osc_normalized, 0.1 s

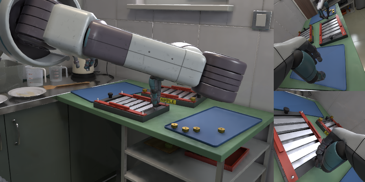R 655 -108 77, -1 1 -100, 77 64 0, 15, tips 21 40 153, 30 76 155, 6 75 154. L 627 422 165, 0 0 -100, -41 91 0, 35, tips 21 -30 154, 30 -85 154, 5 -86 154. Base. Camera -315 -945 477, 69 67 -27, 71 -71 2

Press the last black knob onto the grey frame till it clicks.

[-0.001, 0.001, -0.004, 0.000, 0.000, 0.000, 0.99, 0.000, 0.000, 0.000, 0.000, 0.000, 0.000, 0.000, 0.000, 0.000, 0.000, 0.000, 0.000, 0.000, 0.000, 0.000, 0.42, 0.000, 0.000, 0.000, 0.000, 0.000, 0.000, 0.000, 0.000, 0.000, 0.000, 0.000, 0.000]
